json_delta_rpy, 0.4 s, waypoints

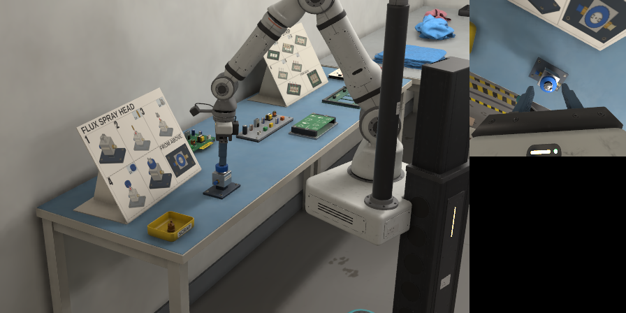R 415 289 112, 2 4 -100, 79 -61 -1, 56. Camera -1068 1532 918, 70 -61 -38, -66 -75 0

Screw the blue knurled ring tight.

{"arm": {"position": {"x": -17.8, "y": -11.7, "z": 26.8}, "rotation": {"roll": 12.9, "pitch": -7.5, "yaw": 7.1}, "grip": 0.64}}
